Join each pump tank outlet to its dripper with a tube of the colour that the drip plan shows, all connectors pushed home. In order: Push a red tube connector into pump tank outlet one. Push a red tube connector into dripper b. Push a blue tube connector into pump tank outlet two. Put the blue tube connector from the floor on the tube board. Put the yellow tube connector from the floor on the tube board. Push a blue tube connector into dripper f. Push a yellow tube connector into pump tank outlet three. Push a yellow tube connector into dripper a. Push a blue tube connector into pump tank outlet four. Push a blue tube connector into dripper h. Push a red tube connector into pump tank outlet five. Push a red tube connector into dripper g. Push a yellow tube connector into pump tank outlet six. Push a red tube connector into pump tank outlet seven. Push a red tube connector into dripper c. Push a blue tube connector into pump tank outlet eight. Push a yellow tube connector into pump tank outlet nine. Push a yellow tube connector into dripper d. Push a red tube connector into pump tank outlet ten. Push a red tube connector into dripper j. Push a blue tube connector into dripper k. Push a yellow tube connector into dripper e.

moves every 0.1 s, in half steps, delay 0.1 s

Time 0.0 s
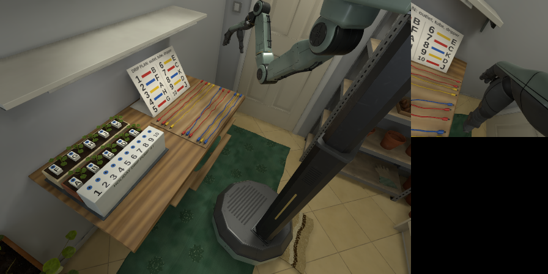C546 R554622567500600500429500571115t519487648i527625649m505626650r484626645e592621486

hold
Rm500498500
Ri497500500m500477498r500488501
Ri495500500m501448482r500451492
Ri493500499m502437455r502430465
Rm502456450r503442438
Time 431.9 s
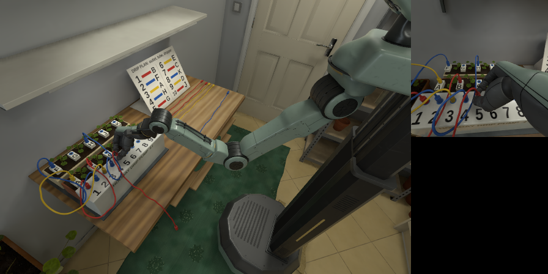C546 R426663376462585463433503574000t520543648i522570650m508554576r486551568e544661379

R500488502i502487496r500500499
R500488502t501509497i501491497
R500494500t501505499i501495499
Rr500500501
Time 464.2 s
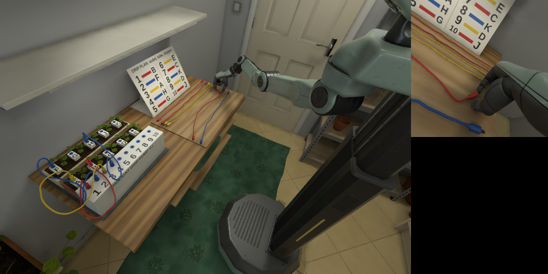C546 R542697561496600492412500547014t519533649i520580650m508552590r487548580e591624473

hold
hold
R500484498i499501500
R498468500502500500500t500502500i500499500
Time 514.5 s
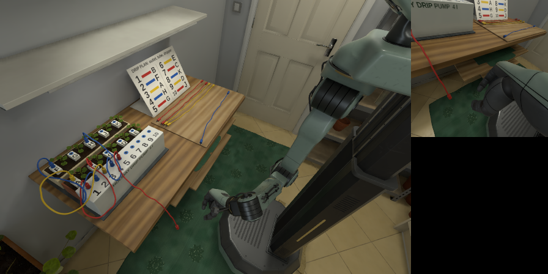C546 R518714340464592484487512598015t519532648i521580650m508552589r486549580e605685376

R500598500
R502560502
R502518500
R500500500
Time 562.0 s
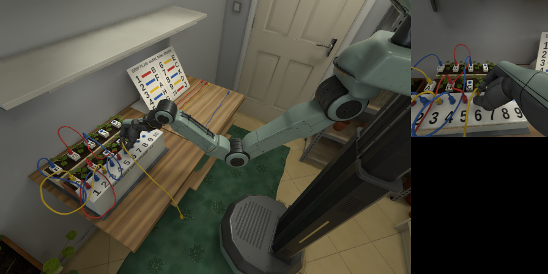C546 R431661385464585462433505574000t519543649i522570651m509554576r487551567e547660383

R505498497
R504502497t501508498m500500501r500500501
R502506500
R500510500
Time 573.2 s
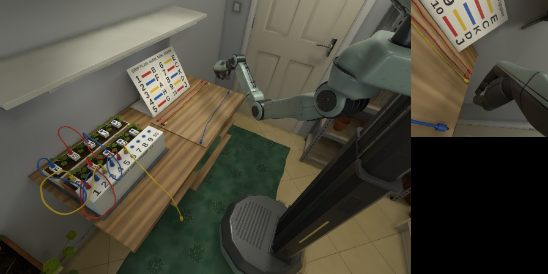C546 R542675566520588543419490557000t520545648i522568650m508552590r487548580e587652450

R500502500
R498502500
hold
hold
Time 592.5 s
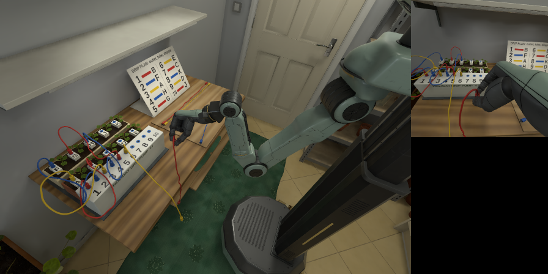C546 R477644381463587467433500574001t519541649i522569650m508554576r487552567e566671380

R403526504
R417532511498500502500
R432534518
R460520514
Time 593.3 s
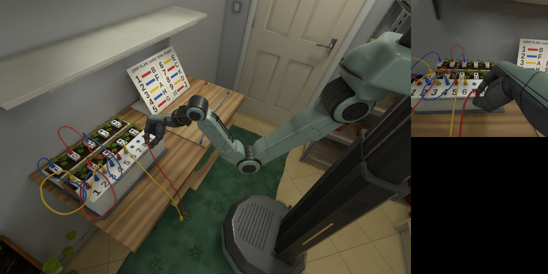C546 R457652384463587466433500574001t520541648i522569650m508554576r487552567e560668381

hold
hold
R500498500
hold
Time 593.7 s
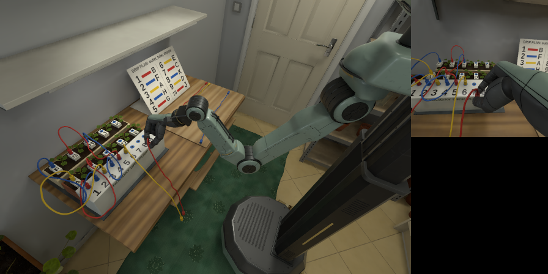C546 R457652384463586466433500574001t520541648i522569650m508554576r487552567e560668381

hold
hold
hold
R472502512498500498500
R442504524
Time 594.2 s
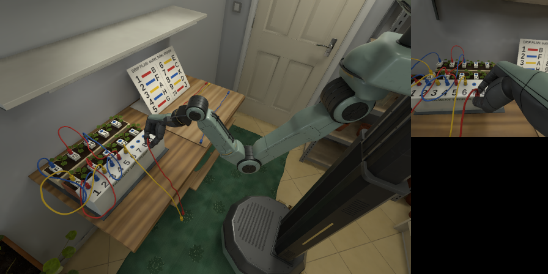C546 R456652385463586466433500574001t520541648i522568650m508554576r487552567e559666382

R433506530496500499500
R435506530
R438508527496502501500
R446512524496502501500
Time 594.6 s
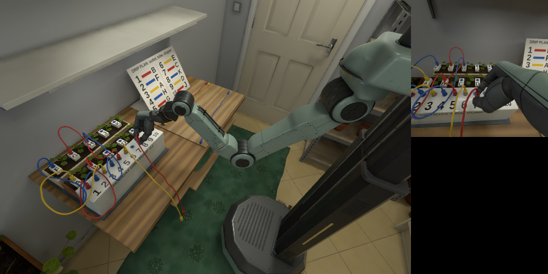C546 R441654391464586464433503574001t520541648i522569650m508554576r487552567e550660385

R464526516
R483536508
R494530501
R500516500
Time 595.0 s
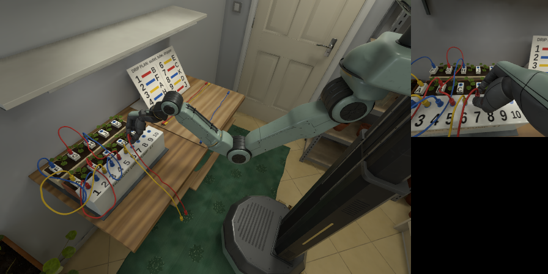C546 R435660394464586463433504574001t520541648i522569650m508554576r487552567e550659386

R500506500
R500502500
hold
hold
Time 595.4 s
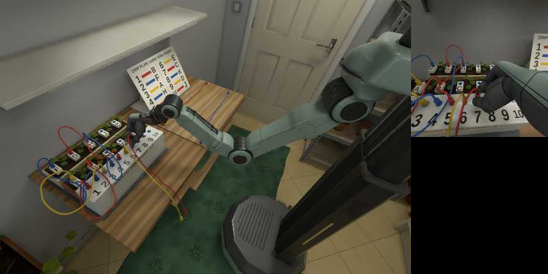C546 R434661394464585463433504574001t520541648i522569650m508554576r487552567e551660386

hold
hold
hold
R502500500
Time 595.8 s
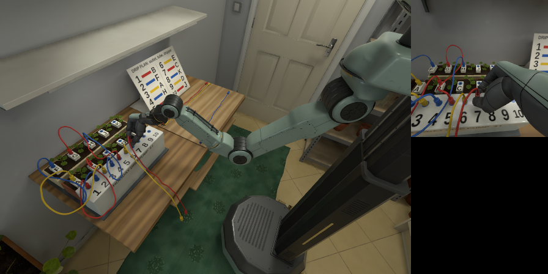C546 R434661394464585463433504574001t520541648i522569650m508554576r487552567e551660386

hold
hold
hold
hold
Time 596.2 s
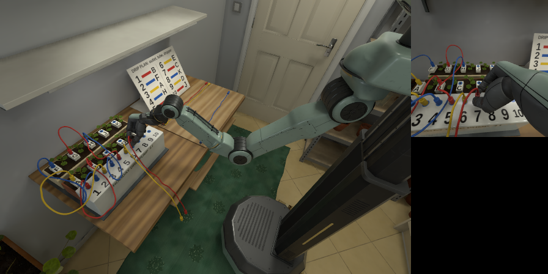C546 R435661394464585463433504574001t520541648i522569650m508554576r487552567e551660386

R500506500
R498512500
R498510500
hold
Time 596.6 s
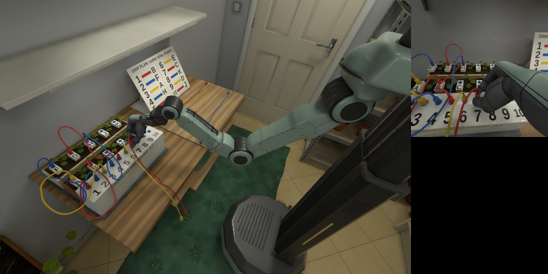C546 R434663394464585463433504574001t520541648i522569650m508554576r487552567e551660386

hold
hold
R500504500t502517495i503483493
R500506500500500498500t502518495i503482493
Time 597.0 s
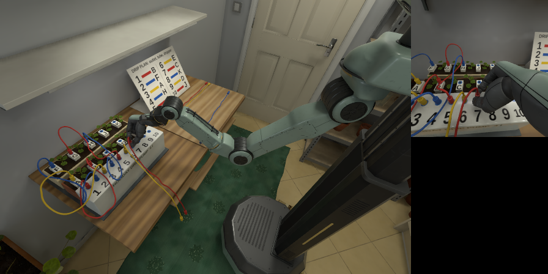C546 R435663394463585463433504574001t520541648i522568650m508554576r487552567e551660386

R500508500
R500510500t502519494
hold
hold
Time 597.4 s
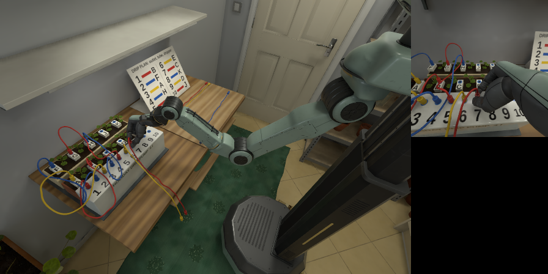C546 R435663394464585463433504574001t520541649i522568650m508554576r487552567e551660386

hold
R500510500500500500500t503530488i505472487m500500501r500499501
R502514500t505542479i508461477
R502520500t505543478i508460476
R500528500500500498500i508459476r500501500
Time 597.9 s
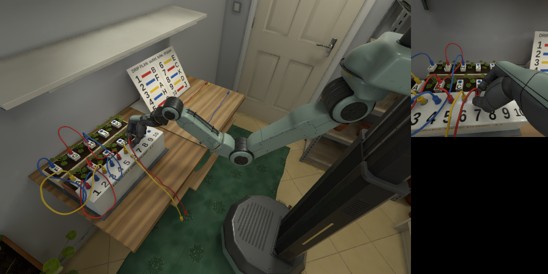C546 R435664394463585463433504574000t520542648i523568650m508554577r487551568e552661386

R500540498499500496500t506542479m500500499
R502550498498500492500
R502550500
R502538500
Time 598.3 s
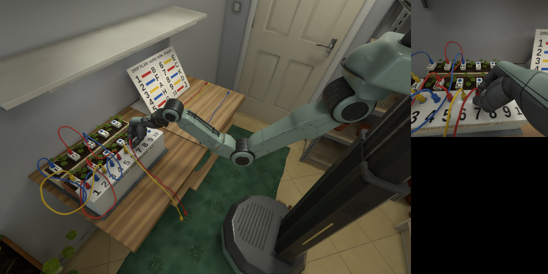C546 R435666393463585462433504574000t521543648i522568650m508554576r487552568e553661386

R500522500502500498500
R498506500502500500500
R498504500500500500500
hold
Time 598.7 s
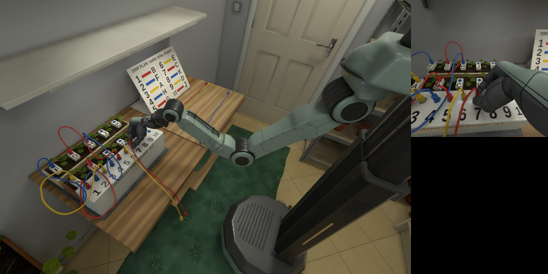C546 R435666393463585462433503574000t520542648i522568650m508554576r487552568e553662386

hold
R498500500t505538482i507464481r500500499
R498494500t505534485i507467484
Rt505532486i506470485
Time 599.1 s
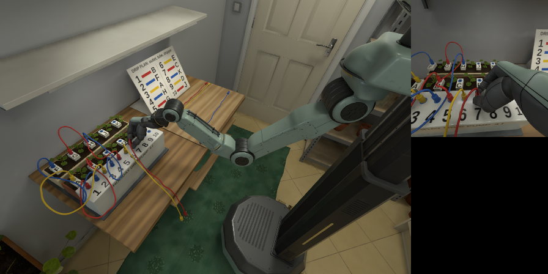C546 R435666393463585462433504574000t519542648i522568650m508554576r487552567e553662386

R498494502t505529488i506471487
Rt504528489i505473488
Rt504527489
Rt503521493i503480492
R500496500t501507498i501493498
R502498500t500499500i500501500
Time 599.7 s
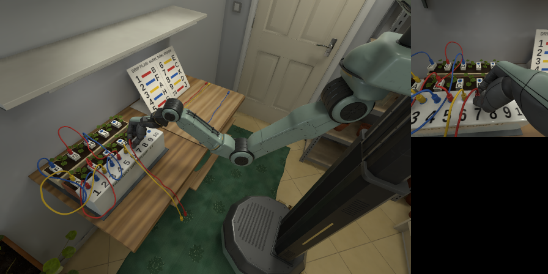C546 R435665393463585462433504574001t519541649i522568650m508554576r487552567e553661386

R502500500
Ri500501500
Rt500500499
Rt500497499i499502499
Rt501494500i499506499m500500502r500498504
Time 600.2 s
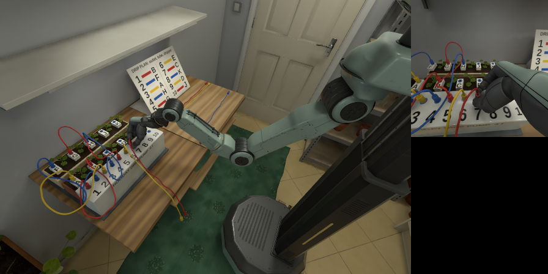C546 R435665393463585462433504574004t519539648i521571650m508554576r487552567e553662386

Rt501495501i499507500m500498508r500498506
Rt501498501i500504501m500499506r500499506
R505496503m500499508r500499507
R520480518t500501500i500499500m500500506r500499506
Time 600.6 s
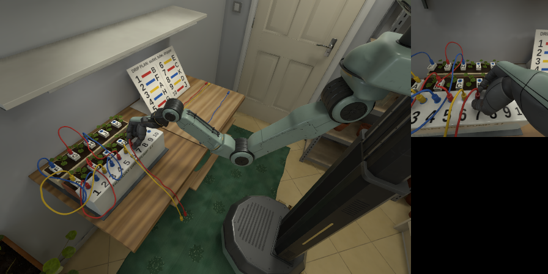C546 R435665393463585462433504574012t519534649i521578650m508553582r487550573e553662386

R540458533t500499500i499501500m499500506r500499505
R553438530500504500500t500498500i499503500
R562432514500506498500m500500502
R574452484501512494500
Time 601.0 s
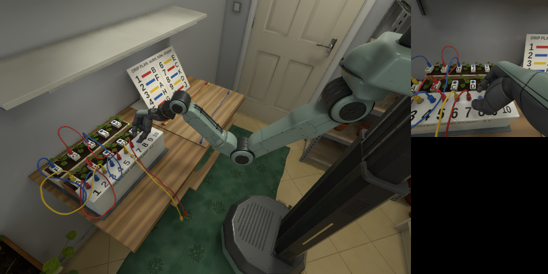C546 R444655399462585463435504575013t519534649i520579650m508553589r487549579e554663389

R586478460500518492500
R591494446500522492500
R592498442500522492500
R592500442501522494500
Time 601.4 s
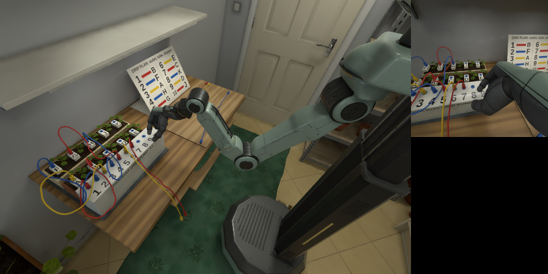C546 R463650391461586469446506584014t519533649i520580650m508552590r487549579e561668380

R592502442504520497500
R594504442505518505500
R596504441506518511500
R596502441505516513500
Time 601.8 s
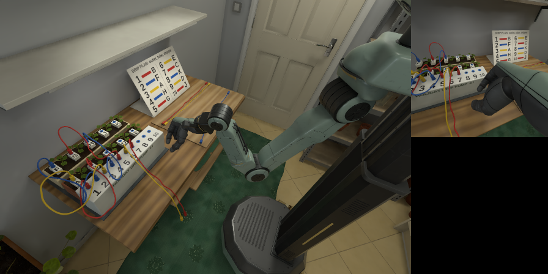C546 R484650378454586478460502592014t519533649i520580650m508552590r487549579e575675370

R594502443505514513500
R589506447505512513500
R585510447502510512500
R582520450504508509500
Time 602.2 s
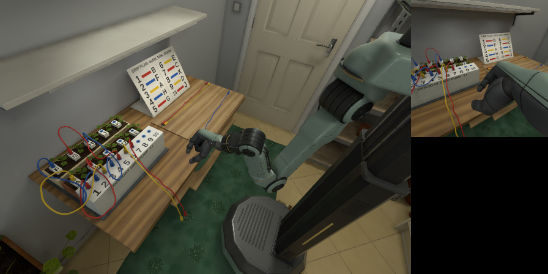C546 R503651367442581487470494595014t519533649i520580650m508552590r487549579e594681366

R576532451507506505500
R569544457
R558560465497496496500
R544570475486496493500
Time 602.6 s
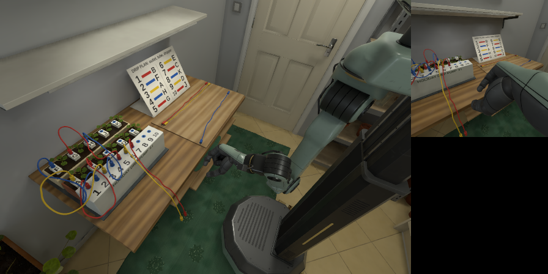C546 R519659357439579492474490596014t519533649i520580650m508552590r487549579e610684372

R532572485474502491500
R519578492473508489500
R509588494480508484500
R503596495489510478500
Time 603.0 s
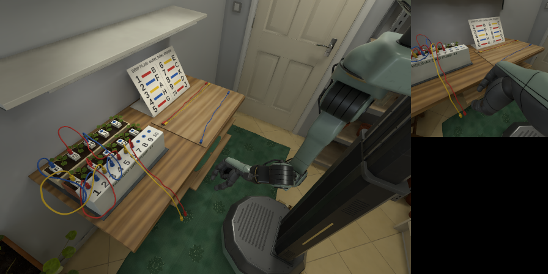C546 R525676353444580480477508597014t519533649i520580650m508552590r487549579e619685380

R500600498497512476500
R498602498501512477500
R498602498503514477500
R498600498506514478500
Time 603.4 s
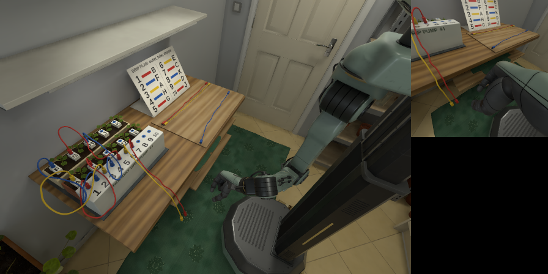C546 R526699353456588483488513598014t519533649i520580650m508552590r487549579e619685379

R498602498506514480500
R498602498505510485500
R500604498
R502578500
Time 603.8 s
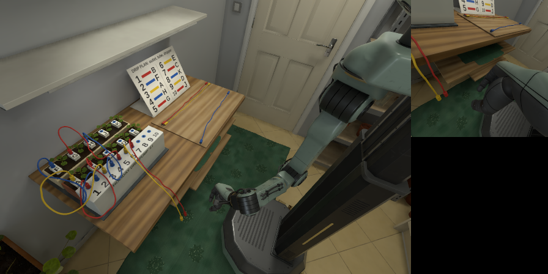C546 R526722353467594490498510599014t519533649i520580650m508552590r487549579e617685378

R502536502
hold
R500498500
hold
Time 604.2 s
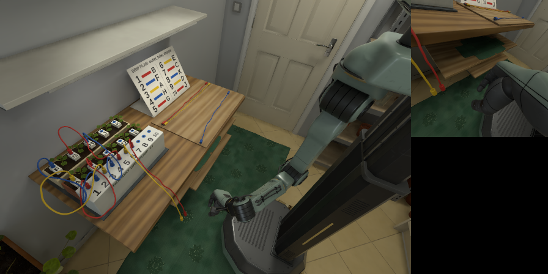C546 R526730353467594490498510599014t519533649i520580650m508552590r487549579e618685379

hold
R467512499502498502500
R436524497503494505500
R425528495503492505500
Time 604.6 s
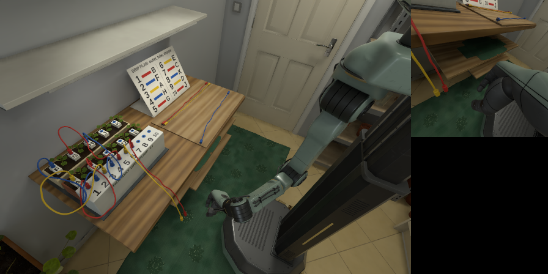C546 R519733353466593490496509599014t519533649i520580650m508552590r487549579e614685376

R425528495503492505500
R426528497504492507500
R432526496504492507500
R457516499503494505500
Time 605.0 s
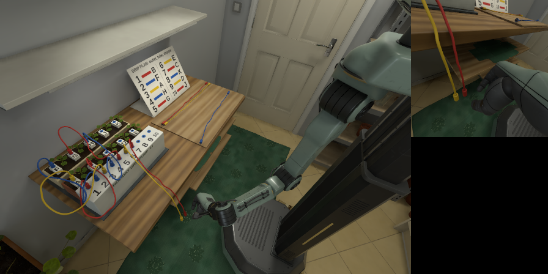C546 R503739352463592490490506599014t519533649i520580650m508552590r487549579e605684371

hold
hold
hold
R489502498500500500500t500502500i500498500
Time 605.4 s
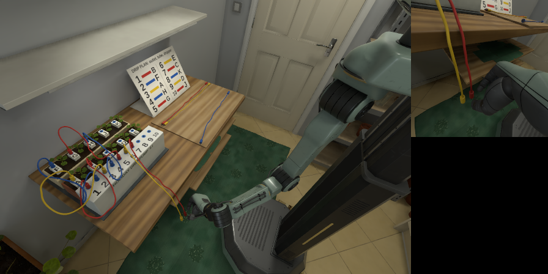C546 R501740352462592491488505599014t519533649i520580650m508552590r487549579e605684371

R479504496500500498500
R479504496499500496500
R481502498
hold
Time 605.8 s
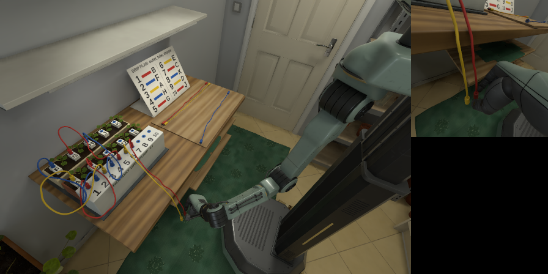C546 R496740351463592490488506599011t520535649i520578651m508552590r487549579e600683369

R498500500
Rt500502500i501497500
R500500500t500505500i501493500
Rt500505500
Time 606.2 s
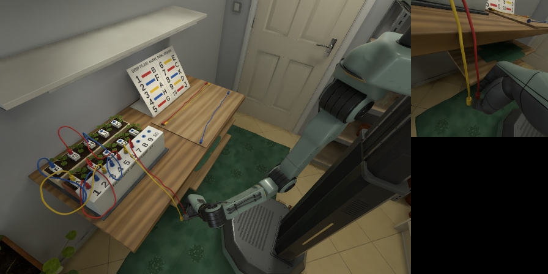C546 R496740351463592490488506599008t520537649i521575651m508552590r487549579e600683368

Rt500505500i501493500
Rt500505500i501494500
Rt500501500i500497500
Rt500504498i500495498m500500499
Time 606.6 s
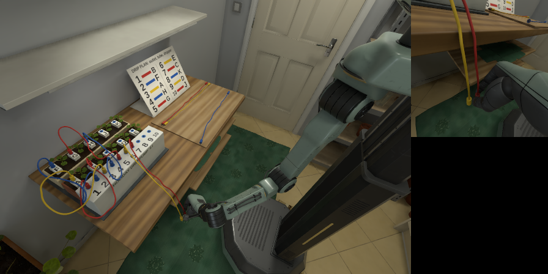C546 R496740351463592490488506599002t520540649i522570651m508552590r487549579e600683368

Rt501508497i501492496m500499496r500500496
hold
Rt501509498i501492498m500500496
Rm500500496r500500497
